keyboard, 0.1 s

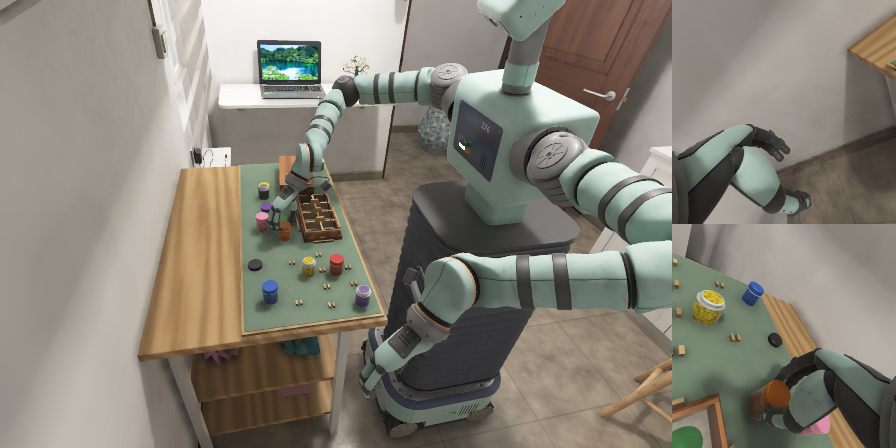R -109 638 827, 0 100 -2, -73 -1 -68, 30, tips 13 17 104, 20 59 105, 4 60 105. L 110 549 322, 0 100 1, 79 0 61, 50, tips 12 -8 104, 20 -70 105, 5 -70 105. Base. Camera 695, 4 60 80, 100 -6 0

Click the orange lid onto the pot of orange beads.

R> r2 z2 index 0 1 0 middle 0 1 0
